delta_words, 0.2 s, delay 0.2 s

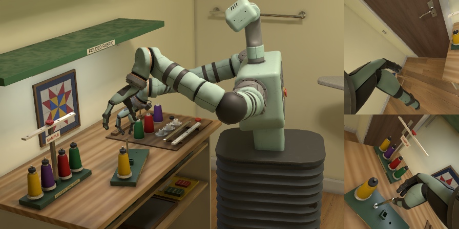R -201 762 1892, 0 100 -1, -100 0 4, 14, tips 13 26 105, 18 53 106, 4 53 105. L -171 555 1462, 0 100 0, 84 0 54, 81, tips 13 10 103, 18 -89 104, 3 -90 105. Base. Camera 948, -1 34 94, 100 3 0

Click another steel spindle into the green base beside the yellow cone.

R left 1 down 8 tipaway 1 open 1t500499500i500501500m500500500 L away 1 B500500500
